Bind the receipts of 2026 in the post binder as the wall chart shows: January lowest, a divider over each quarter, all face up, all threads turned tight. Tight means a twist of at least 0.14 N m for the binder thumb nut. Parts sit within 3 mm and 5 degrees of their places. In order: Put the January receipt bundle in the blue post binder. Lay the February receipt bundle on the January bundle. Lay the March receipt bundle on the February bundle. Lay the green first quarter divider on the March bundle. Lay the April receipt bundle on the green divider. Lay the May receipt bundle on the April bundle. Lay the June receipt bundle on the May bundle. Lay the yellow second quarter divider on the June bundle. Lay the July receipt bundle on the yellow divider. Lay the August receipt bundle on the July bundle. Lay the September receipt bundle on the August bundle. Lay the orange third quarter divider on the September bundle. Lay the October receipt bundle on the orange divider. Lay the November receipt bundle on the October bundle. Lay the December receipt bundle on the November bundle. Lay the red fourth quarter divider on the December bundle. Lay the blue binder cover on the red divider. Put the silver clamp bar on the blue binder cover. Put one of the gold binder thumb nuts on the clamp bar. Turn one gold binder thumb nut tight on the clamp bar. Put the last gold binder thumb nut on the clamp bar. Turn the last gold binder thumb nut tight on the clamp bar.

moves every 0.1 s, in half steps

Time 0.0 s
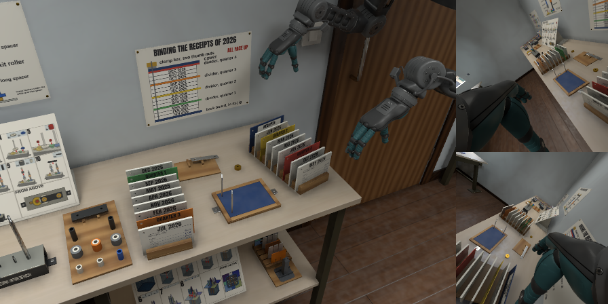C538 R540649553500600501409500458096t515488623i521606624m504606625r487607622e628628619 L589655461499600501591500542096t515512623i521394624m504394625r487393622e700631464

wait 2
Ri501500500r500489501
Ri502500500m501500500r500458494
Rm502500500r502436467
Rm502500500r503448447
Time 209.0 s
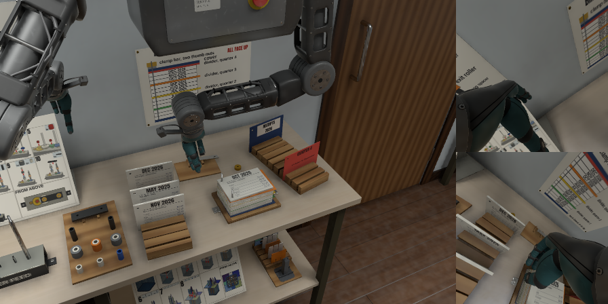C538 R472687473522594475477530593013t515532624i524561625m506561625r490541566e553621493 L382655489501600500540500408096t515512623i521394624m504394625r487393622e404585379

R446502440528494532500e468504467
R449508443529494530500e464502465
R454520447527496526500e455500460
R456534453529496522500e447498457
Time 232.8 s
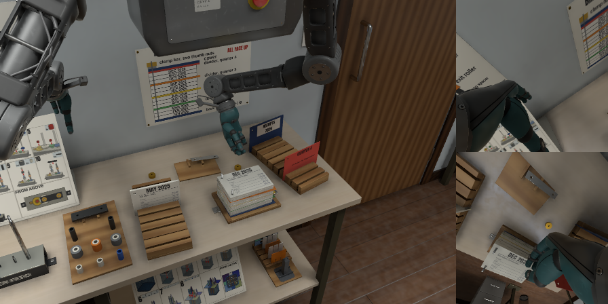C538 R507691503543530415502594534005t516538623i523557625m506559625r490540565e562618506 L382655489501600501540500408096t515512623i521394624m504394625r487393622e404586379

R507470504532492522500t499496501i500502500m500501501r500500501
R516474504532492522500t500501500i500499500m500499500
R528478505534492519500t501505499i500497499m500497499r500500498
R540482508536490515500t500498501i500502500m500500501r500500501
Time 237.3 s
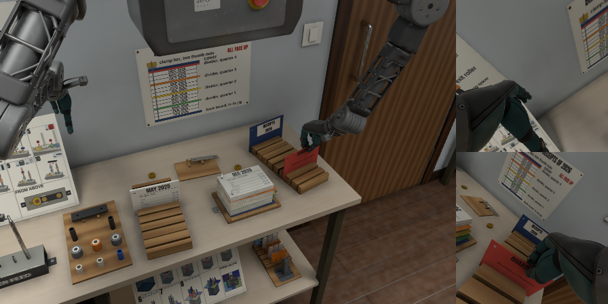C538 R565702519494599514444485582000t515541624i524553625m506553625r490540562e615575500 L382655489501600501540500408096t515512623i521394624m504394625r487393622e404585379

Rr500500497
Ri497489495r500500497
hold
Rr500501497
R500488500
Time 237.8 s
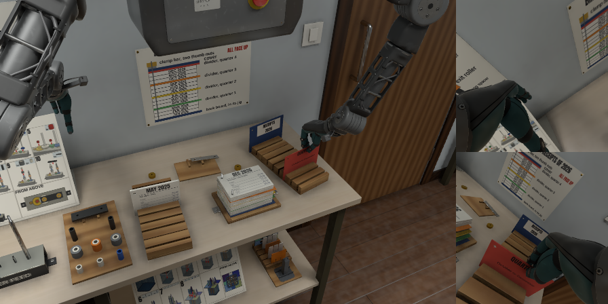C538 R565702519494599514444485582000t515541624i523553625m506553625r490541558e615575500 L382655489501600501540500408096t515512623i521394624m504394625r487393622e404585379

R500470500
R501440501r500501499
R501408501
R501388501
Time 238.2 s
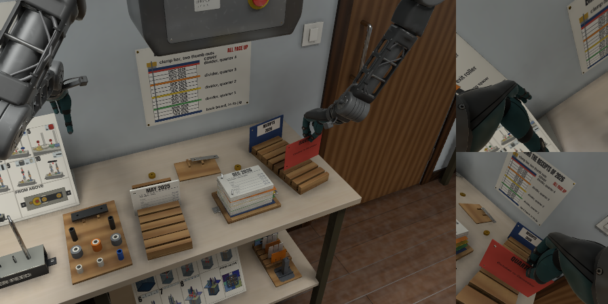C538 R565688519494599514444486582000t515541624i523553625m506553625r490542556e618566506 L382655489501600501540500408096t515512623i521394624m504394625r487393622e404585379

R500384500
R489406497496502496500
R473444491484504488500
R454478484473506482500
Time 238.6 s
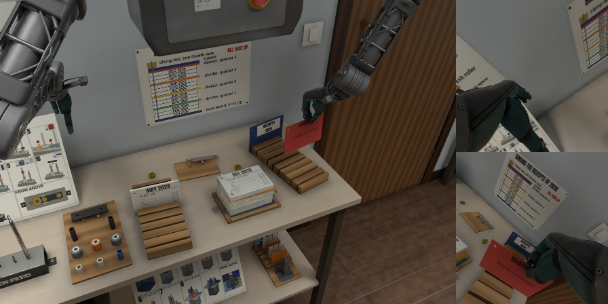C538 R562672517500600507445494583000t515541624i523553625m506553625r490542556e618550520 L382655489501600501540500408096t515512623i521394624m504394625r487393622e404585379

R444496480468508481500
R443502479467508480500
R441504477466508478500
R442504480466508478500e499548477
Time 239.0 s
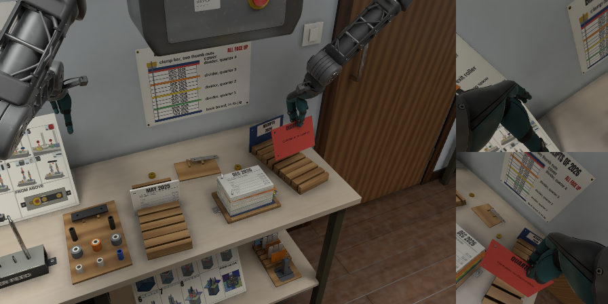C538 R551673512515597483452522585000t515541624i523553625m506553625r490542556e618554519 L382655489501600501540500408096t515512623i521394624m504394625r487393622e404585379

R443506479467506480500
R444508480467506480500
R446510479464508480500
R447512480464508480500
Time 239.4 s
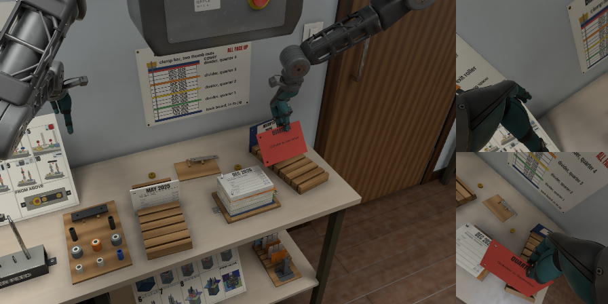C538 R540674507526588460461548579000t515541624i523553625m506553625r490542556e616569512 L382655489501600500540500408096t515512623i521394624m504394625r487393622e404586379

R449514481466506478500
R451518481464506477500
R451520481467506477500
R454522484467508477500
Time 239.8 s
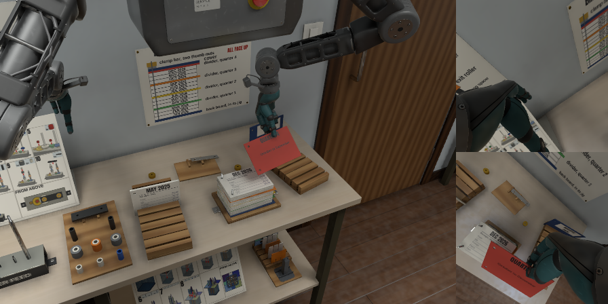C538 R532677503536573441473568568000t515541624i523553625m506553625r490542556e606588508 L381655489501600500540500408096t515512623i521394624m504394625r487393622e404586379

R457524484467508477500t501520491r500501499
R457526487467508477500
R457528487467506477500
R459530485467506477500
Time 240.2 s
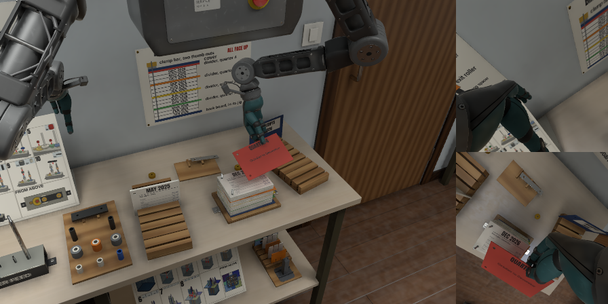C538 R522682498542547423491587548000t515541624i523553625m506553625r490543555e591604506 L382655489501600500540500408096t515512623i521394624m504394625r487393622e404586379

R460530487468508475500
R463532487470508477500
R463534487470508477500
R467542488473506479500
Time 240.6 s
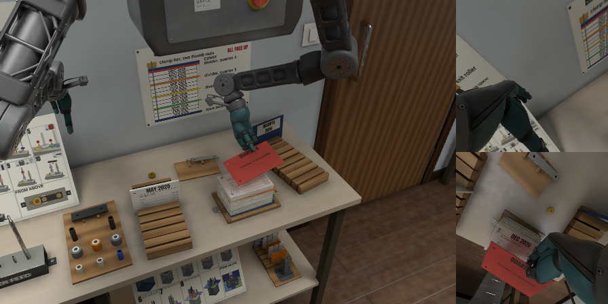C538 R515687495543521412508596527000t515541624i523553625m506553625r490543555e574614507 L382655489501600500540500408096t515512623i521394624m504394625r487393622e404586379

R473550491477506484500
R483544495487504490500
R493524496
R499506499500500500500
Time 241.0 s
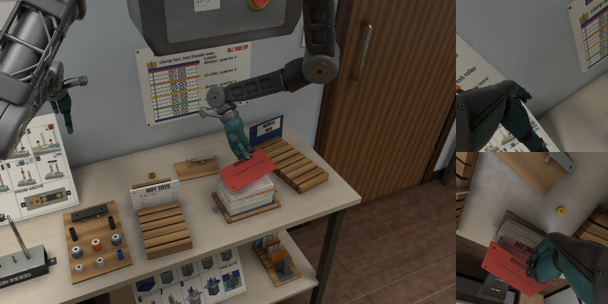C538 R512694494542510410515597518000t515541624i523553625m506553625r490543555e562618507 L381655489501600501540500408096t515512623i521394624m504394625r487393622e404586379

hold
R500500500
hold
R501502501503506497500
R502502504506510497500
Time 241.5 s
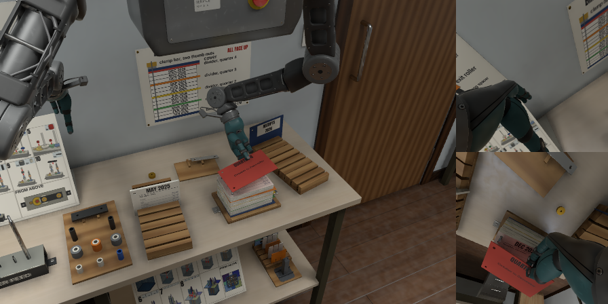C538 R512694494541511410515597519000t515541624i523553625m506553625r490543555e562618507 L381655489501600501540500408096t515512623i521394624m504394625r487393622e404585379

R502502504504508498500
R501504501
R500508500
R500512500
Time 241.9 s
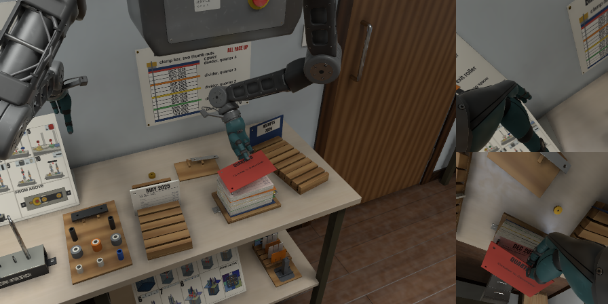C538 R512695494538512408517597520000t515541624i523553625m506553625r490543555e563618506 L382655489501600501540500408096t515512623i521394624m504394625r487393622e404585379

R500516500
R499518501
R499512501
hold
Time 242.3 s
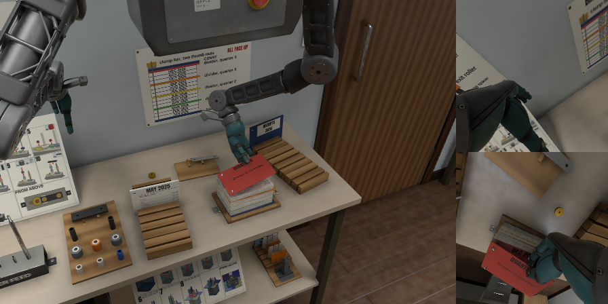C538 R511698494538512408517597520000t515541624i523553625m506553625r490543555e561618507 L381655489501600501540500408096t515512623i521394624m504394625r487393622e404585379

hold
R500500500501500496500
R499498499504500493500t500515494i498491496m500492495
R497498500503500494500t500505499i500497499m500497499
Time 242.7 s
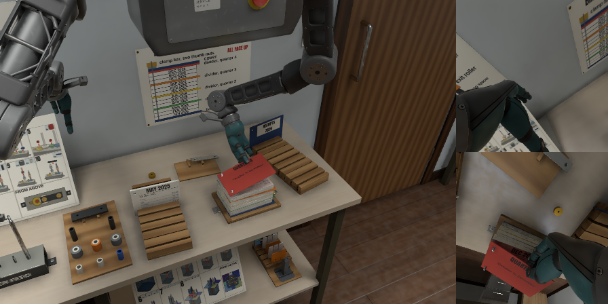C538 R511698494538513409520596521000t515541624i523553625m506553625r490543555e560619507 L381655489501600501540500408096t515512623i521394624m504394625r487393622e404585379

Rt500499500i500501500m500501500
R500500500t500497500i500503500m500503500
Rt500496500i500505500m500505500
Rt500493500i500507500m500507500r500498504
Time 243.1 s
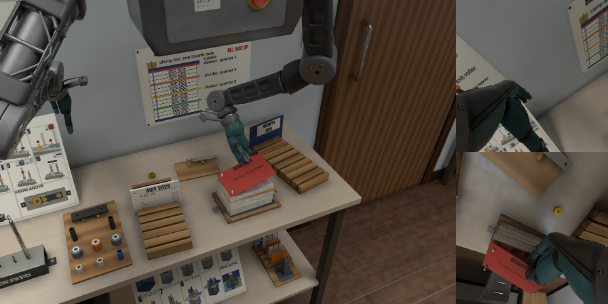C538 R511698494538512409520596521005t515537624i523557625m506557625r490543555e560619507 L382655489501600501540500408096t515512623i521394624m504394625r487393622e404585379

Rt500495500i500505500m500505500r500497506
Rr500498508
hold
R499498501r500500504
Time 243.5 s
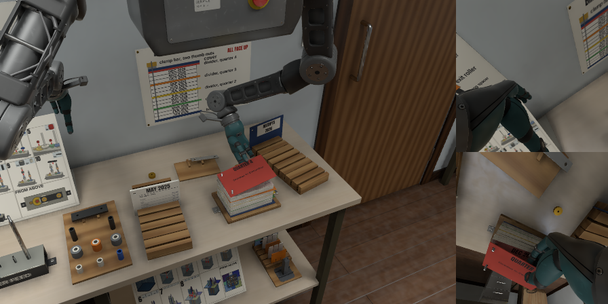C538 R511698494538512409520596521013t515533624i523561625m506561626r490541564e560619507 L382655489501600501540500408096t515512623i521394624m504394625r487393622e404585379

R499496504r500500503
R497496509
R495498514
R491500521
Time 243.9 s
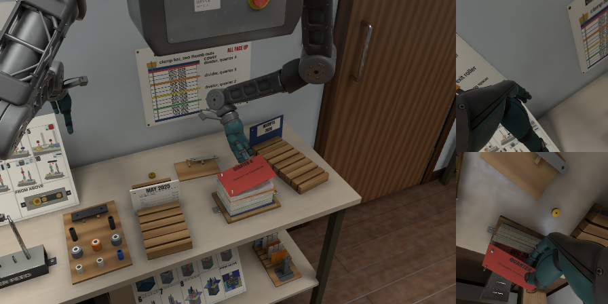C538 R511697496538512409520596521013t515533624i523561625m506561626r490541566e560619507 L382655489501600501540500408096t515512623i521394624m504394625r487393622e404585379

R487498529
R485486533
R485476533
R491480521
